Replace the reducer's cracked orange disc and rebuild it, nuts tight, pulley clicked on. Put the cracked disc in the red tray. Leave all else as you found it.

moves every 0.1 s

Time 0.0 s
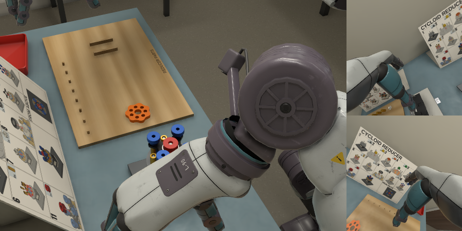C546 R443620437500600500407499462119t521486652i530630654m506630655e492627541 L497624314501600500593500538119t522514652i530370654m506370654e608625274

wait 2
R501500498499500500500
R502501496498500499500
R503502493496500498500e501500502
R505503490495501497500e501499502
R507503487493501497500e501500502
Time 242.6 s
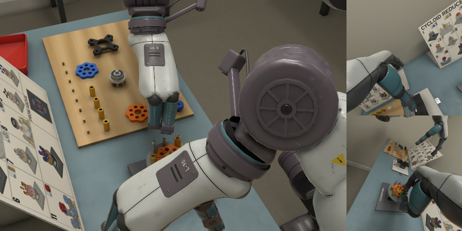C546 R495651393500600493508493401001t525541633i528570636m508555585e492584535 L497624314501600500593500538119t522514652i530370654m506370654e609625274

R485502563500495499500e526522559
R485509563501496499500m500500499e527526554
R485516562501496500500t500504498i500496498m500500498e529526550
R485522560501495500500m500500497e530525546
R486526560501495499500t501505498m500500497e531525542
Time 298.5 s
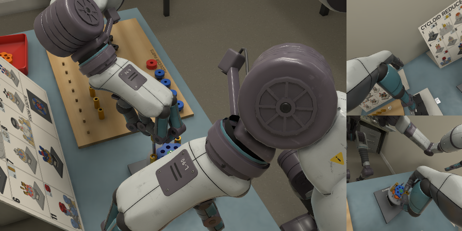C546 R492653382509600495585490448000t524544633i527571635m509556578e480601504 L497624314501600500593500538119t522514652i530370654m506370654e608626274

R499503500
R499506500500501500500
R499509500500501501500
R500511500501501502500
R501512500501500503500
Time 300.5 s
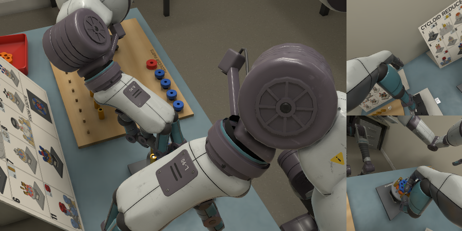C546 R491662382505600497585495447006t524540632i527575634m509556578e479603504 L497624314501600500593500538119t522514652i530370654m506370654e608626274

Ri499503502
hold
hold
hold
R500494500i500502502
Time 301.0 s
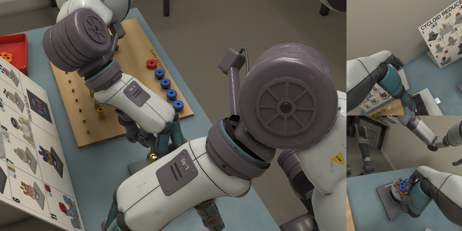C546 R491662382505600497585495447005t524540633i527576635m509556578e479603504 L497624314501600500593500538119t522514652i530370654m506370654e608626274

R499485501
R493476508499499500500i500499500e502489506
R486474518499498500500t500499501i500501499m500499506e503491513
R475483533499496499500t500498501m500498509e504497521
R466496544500495498500m500499510e505504527
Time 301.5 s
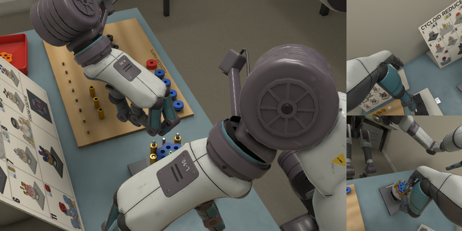C546 R486652389505600496586494450007t524539633i527578636m509555584e481600509 L497624314501600500593500538119t522514652i530370654m506370654e608626274

R461508549500495498500t500499500m500500507e505511528
R462516549500494498500m500500505e505512525
R464525547500494498500m500500503e505514522
R466531543501495499500m500500502e504515517
R470535538501496499500e503518513
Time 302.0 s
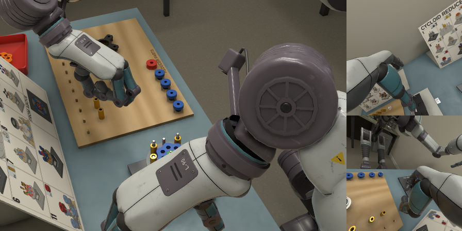C546 R467661414508600495590490458008t524538633i527579636m509554592e483607522 L497624314501600500593500538119t522514652i530370654m506370654e608626274

R475535532501496499500e502517509
R485531520e502513506
R494525508e501509502
R500513501
R501505500
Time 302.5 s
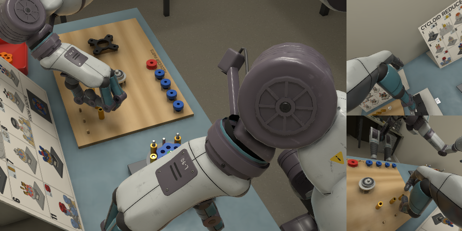C546 R460674423510599496592489462008t524538633i527579636m509554592e484613525 L497624314501600500593500538119t522514652i530370654m506370654e608626274

hold
hold
R500508499
R500515498
R500516499
